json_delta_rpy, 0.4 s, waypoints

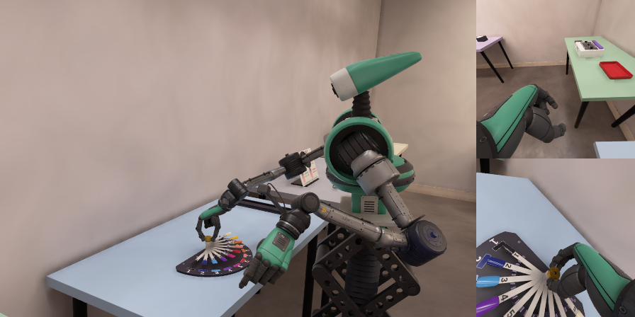R 533 57 71, -1 1 -100, 100 0 -1, 20, tips 15 29 124, 24 64 125, 6 65 125, -10 42 56, -22 41 51. L 261 582 220, 54 1 -84, 5 -100 2, 21, tips 15 -22 124, 15 -72 125, 7 -44 74, -9 -40 66, -21 -39 60. Base. Camera 65 1428 677, 25 -95 -20, -96 -27 4

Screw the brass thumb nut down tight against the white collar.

{"right": {"position": {"x": 0.0, "y": -1.4, "z": -1.1}, "rotation": {"roll": 3.1, "pitch": -0.2, "yaw": -12.5}, "grip": 0.24, "thumb": {"thumb_x": -0.2, "thumb_y": -1.7, "thumb_z": 0.1}, "index": {"index_x": 0.1, "index_y": 2.0, "index_z": 0.0}, "middle": {"middle_x": 0.0, "middle_y": 1.0, "middle_z": 0.0}, "ring": {"ring_x": 1.0, "ring_y": 0.0, "ring_z": 0.0}, "little": {"little_x": 0.4, "little_y": 0.0, "little_z": -0.1}}, "left": {"position": {"x": -0.1, "y": 0.1, "z": 0.0}, "grip": 0.23, "thumb": {"thumb_x": 0.1, "thumb_y": 0.1, "thumb_z": 0.0}, "middle": {"middle_x": 0.0, "middle_y": -0.1, "middle_z": 0.2}, "ring": {"ring_x": 0.0, "ring_y": 0.0, "ring_z": 0.1}, "little": {"little_x": 0.2, "little_y": 0.0, "little_z": 0.0}}}
